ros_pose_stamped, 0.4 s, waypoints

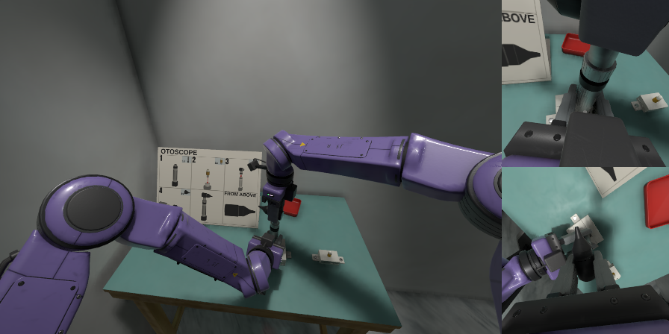R 535 -84 198, 1 0 -100, 85 -52 0, 29. L 541 -87 78, 81 -38 -46, -43 -90 -1, 30. Camera 139 -2 614, 84 -2 -54, -2 -100 0
right_pose: {position: {x: 0.5349, y: -0.0840, z: 0.1976}, orientation: {x: 0.873, y: 0.488, z: 0.003, w: 0.001}}
right_gripper: {position: 0.0288}
left_pose: {position: {x: 0.5411, y: -0.0872, z: 0.0783}, orientation: {x: 0.833, y: -0.188, z: 0.509, w: 0.112}}
left_gripper: {position: 0.0297}

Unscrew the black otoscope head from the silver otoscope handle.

right_pose: {position: {x: 0.5354, y: -0.0839, z: 0.1963}, orientation: {x: 0.479, y: 0.878, z: 0.005, w: 0.003}}
right_gripper: {position: 0.0190}
left_pose: {position: {x: 0.5423, y: -0.0871, z: 0.0783}, orientation: {x: 0.833, y: -0.185, z: 0.509, w: 0.114}}
left_gripper: {position: 0.0200}
